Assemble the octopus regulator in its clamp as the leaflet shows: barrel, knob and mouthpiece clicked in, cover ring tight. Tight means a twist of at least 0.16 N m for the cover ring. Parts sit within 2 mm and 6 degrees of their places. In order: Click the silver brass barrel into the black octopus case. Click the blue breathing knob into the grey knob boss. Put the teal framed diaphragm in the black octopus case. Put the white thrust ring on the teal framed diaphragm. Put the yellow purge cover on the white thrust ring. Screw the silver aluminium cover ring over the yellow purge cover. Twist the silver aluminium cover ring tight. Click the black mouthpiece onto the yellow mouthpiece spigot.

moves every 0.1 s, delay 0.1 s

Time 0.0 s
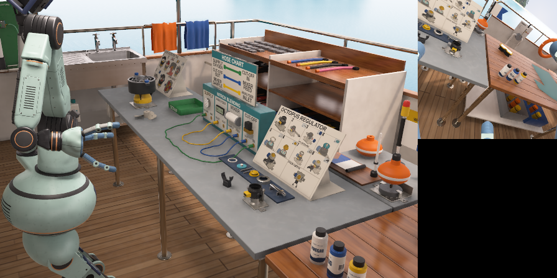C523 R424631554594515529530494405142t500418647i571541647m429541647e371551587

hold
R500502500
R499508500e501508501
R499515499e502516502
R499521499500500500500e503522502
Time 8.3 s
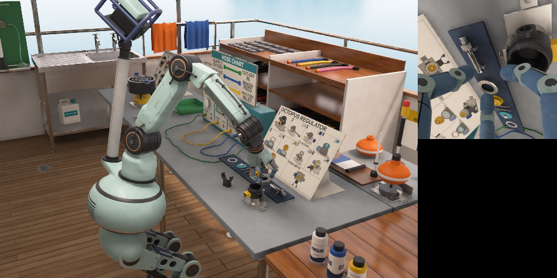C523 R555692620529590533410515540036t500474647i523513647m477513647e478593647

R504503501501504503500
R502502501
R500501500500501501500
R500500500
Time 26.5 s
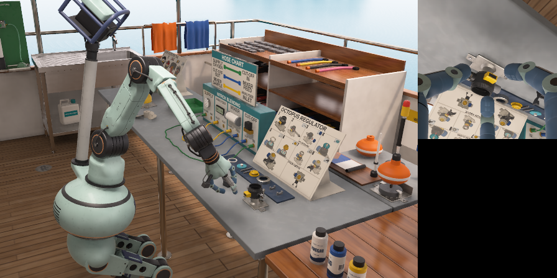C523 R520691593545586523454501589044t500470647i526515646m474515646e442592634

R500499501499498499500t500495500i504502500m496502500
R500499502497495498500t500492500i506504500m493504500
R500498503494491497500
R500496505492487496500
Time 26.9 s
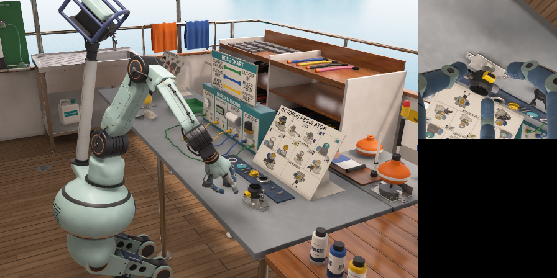C523 R519690594546586522449505586054t500465647i530518646m470518646e441592635

R499495506490483494500
R499495507488480493500
R499495509486478492500
R499495510486477492500
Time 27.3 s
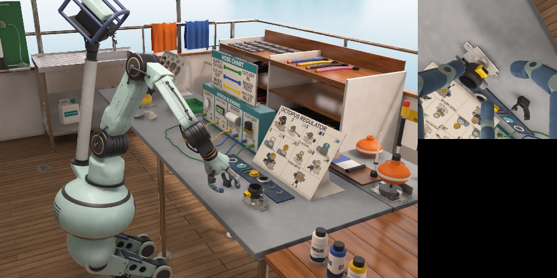C523 R519688597548585520429524567059t500462647i532519646m467519646e439590637

R499496510486477493500
R500497510485477493500
R500497510485477493500
R499497510486477493500
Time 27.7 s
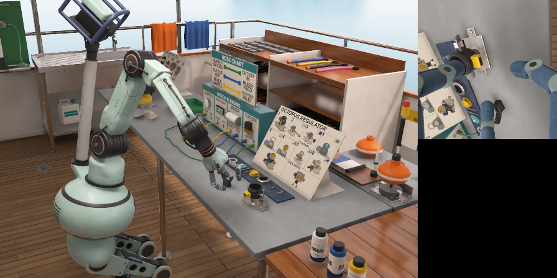C523 R519687601551584518416544531059t500462647i532519646m467519646e436588641

R499498511486476494500
R499498511485476494500
R499499511485477495500
R499499511486477495500
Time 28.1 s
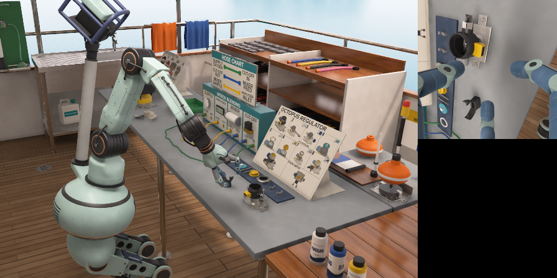C523 R519686606552583518417555490059t500462647i532519646m467519646e434587645

R500499511486476496500
R500500511486476496500
R499500511486476496500
R499500512486476496500
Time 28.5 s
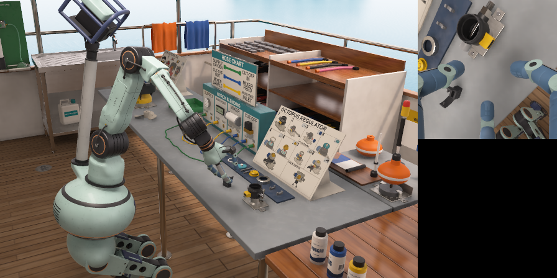C523 R518686611551584519432553450059t500462647i532519646m467519646e432586647

R500500511486477496500
R500500511486476496500
R499501511487476496500
R499501511487476495500
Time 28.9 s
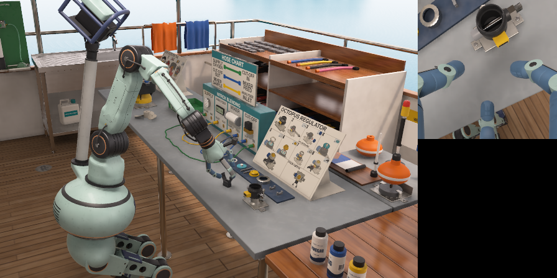C523 R518686615550585518455544422059t500462647i532519646m467519646e431585650

R500501511487476495500
R500501511486476496500
R499502511486476496500
R499502511487476496500
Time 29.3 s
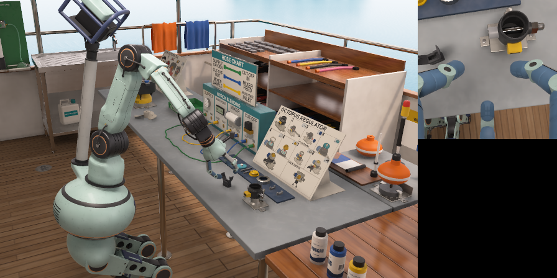C523 R518686620549585519489527404059t500462647i532519646m467519646e430585652

R499502511487476496500
R500502511487476495500
R500502511487476495500
R499502511487475496500
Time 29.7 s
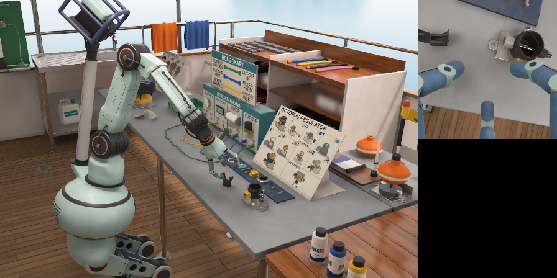C523 R517687625548585519530504405059t500462647i532519646m467519646e429584653

R499502511487475496500
R499502511487476495500
R499503511487476495500
R500503510488476496500
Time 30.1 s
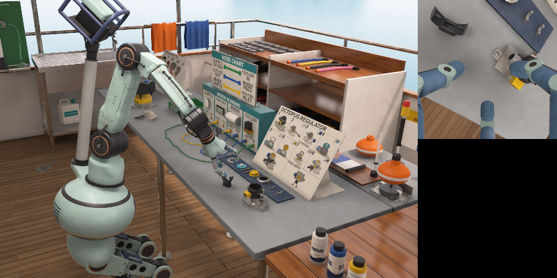C523 R517688630547586519562483424059t500462647i532519646m467519646e427584655

R500503510488476496500
R500503511487475495500
R499503511488476495500
R499503510488476496500
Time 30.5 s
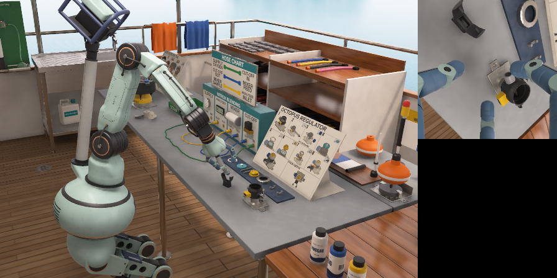C523 R517690635546586520583466456059t500462647i532519646m467519646e427584656

R500504510487475496500
R500504511488475496500
R499504511488475497500
R500504510488474497500
